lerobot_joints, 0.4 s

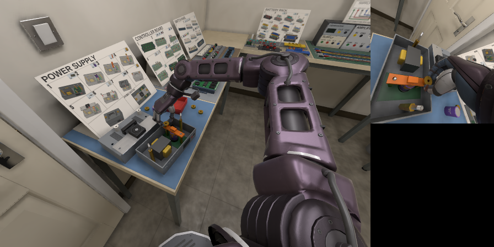R joints 109 52 -118 90 135 -58 -66, 495 -179 93, 0 -1 -100, 7 100 -1, 22, tips 13 22 105, 21 57 106, 5 57 105, -8 35 47, -18 35 43. Torso joints 601. Base. Head -31 46. Camera 120 -44 484, 60 -36 -72, -51 -86 0
{"j1.pos": 108.7, "j2.pos": 52.3, "j3.pos": -118.3, "j4.pos": 90.1, "j5.pos": 135.3, "j6.pos": -57.9, "j7.pos": -65.8, "grip.pos": 28, "thumb_x.pos": 13.2, "thumb_y.pos": 21.8, "thumb_z.pos": 104.6, "index_x.pos": 20.8, "index_y.pos": 56.8, "index_z.pos": 105.6, "middle_x.pos": 4.8, "middle_y.pos": 56.6, "middle_z.pos": 104.9, "ring_x.pos": -8.1, "ring_y.pos": 34.8, "ring_z.pos": 47.1, "little_x.pos": -18.4, "little_y.pos": 35.0, "little_z.pos": 42.8, "t1.pos": 601.0, "forward.pos": 0.0, "left.pos": 0.0, "turn_left.pos": 0.0, "pan.pos": -30.8, "tilt.pos": 45.7}

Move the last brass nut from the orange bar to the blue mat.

{"j1.pos": 127.5, "j2.pos": 53.5, "j3.pos": -140.9, "j4.pos": 109.9, "j5.pos": 107.2, "j6.pos": -28.8, "j7.pos": -3.5, "grip.pos": 31, "thumb_x.pos": 13.2, "thumb_y.pos": 21.1, "thumb_z.pos": 104.5, "index_x.pos": 20.8, "index_y.pos": 58.8, "index_z.pos": 105.6, "middle_x.pos": 4.8, "middle_y.pos": 57.3, "middle_z.pos": 104.9, "ring_x.pos": -8.1, "ring_y.pos": 33.8, "ring_z.pos": 50.2, "little_x.pos": -17.5, "little_y.pos": 33.0, "little_z.pos": 47.0, "t1.pos": 600.4, "forward.pos": 0.0, "left.pos": -0.1, "turn_left.pos": 0.0, "pan.pos": -30.8, "tilt.pos": 45.7}
